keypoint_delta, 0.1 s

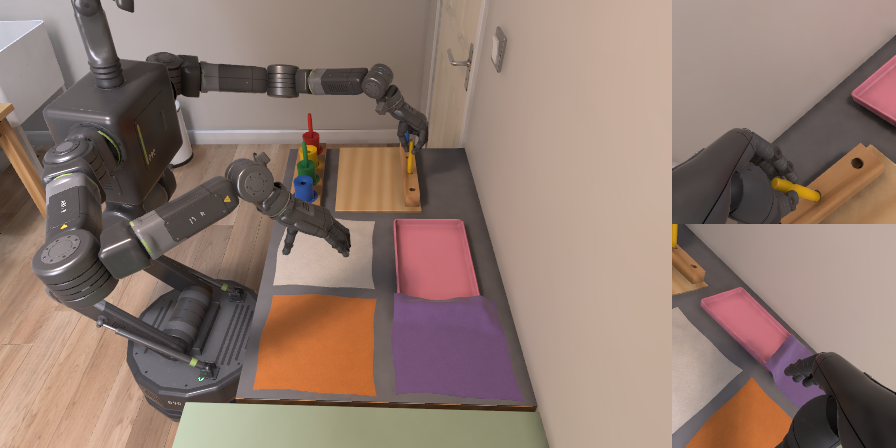R -68 679 688, 0 100 0, 99 0 12, 96, tips 15 -12 123, 21 106 124, 4 106 125, -13 107 122, -28 104 102. L 191 754 1159, 0 100 0, -99 0 14, 4, tips 15 -35 124, 25 -54 125, 6 -55 125, -10 -41 58, -21 -40 53. Base. Camera 891, -2 67 74, 100 4 0

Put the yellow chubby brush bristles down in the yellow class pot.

R500500500500500500500500500t500500500i500500500m500500500r500500500l500500500 L500487500505499500496499501t502484494i498508497m500508496r500499499l500500499 B500500500
